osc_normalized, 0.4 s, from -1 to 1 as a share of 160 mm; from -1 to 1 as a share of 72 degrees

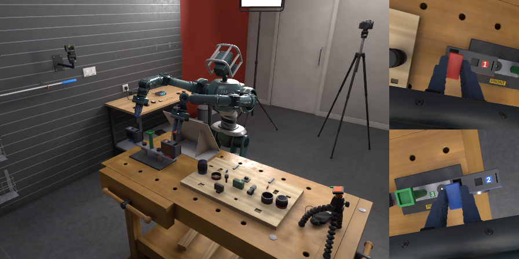R 661 -270 300, 40 2 -92, 5 -100 0, 20. L 643 81 270, 40 2 -92, 5 -100 0, 20. Base. Camera 1749 1197 969, -69 -60 -40, -66 76 -1

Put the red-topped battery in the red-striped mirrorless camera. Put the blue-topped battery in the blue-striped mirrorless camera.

[0.055, -0.009, -0.280, 0.000, 0.000, 0.000, 1.00, 0.045, -0.010, -0.136, -0.001, 0.000, 0.007, 1.00, 0.000, 0.000, 0.000]
